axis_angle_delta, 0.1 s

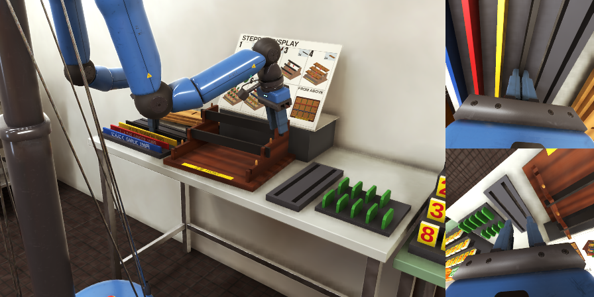R 514 -282 213, 24 -1 -97, 2 100 0, 30. L 385 338 30, 0 0 -100, 94 33 0, 7. Base. Camera -240 -1192 636, 49 78 -39, 85 -53 0

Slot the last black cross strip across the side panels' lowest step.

right position: 0.0 0.0 0.0
left position: 0.0 0.0 0.2; gripper: 0.0
base: 0.0 0.0 0.0
